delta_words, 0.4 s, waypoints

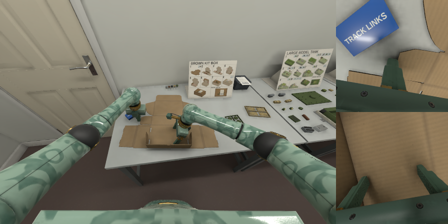R 42 583 335, -31 95 0, 1 0 100, 96. L -191 584 450, -2 100 0, 100 2 0, 0. Base. Head 0 49. Camera 1400, 0 75 66, 100 0 0

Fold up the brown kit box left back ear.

R down 12 near 2 tipnear 1 open 1 L right 8 up 20 tipaway 0 B500500500
